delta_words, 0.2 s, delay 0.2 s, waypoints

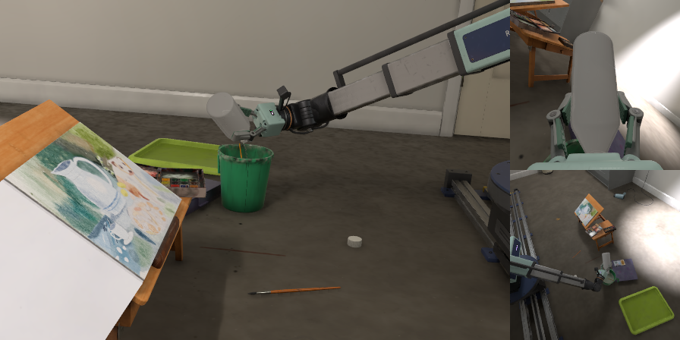R -35 376 1565, -86 4 -51, -45 -56 70, 66. Base. Camera 614, 2 30 95, 100 -7 0

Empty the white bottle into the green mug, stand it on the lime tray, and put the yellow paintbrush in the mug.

R right 1 up 1 away 1 tipnear 1 close 10 B500500500
